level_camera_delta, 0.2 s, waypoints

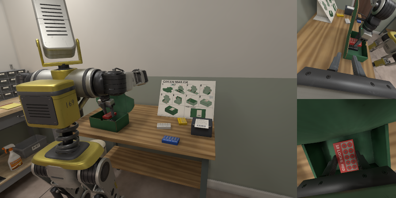R -303 438 1060, 7 99 15, 90 0 -43, 54. L -456 310 1207, 73 59 -35, -43 -1 -90, 34. Base. Camera 519, -1 30 95, 100 5 0

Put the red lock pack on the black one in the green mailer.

R501535500500500500495 L500500500 B500500500
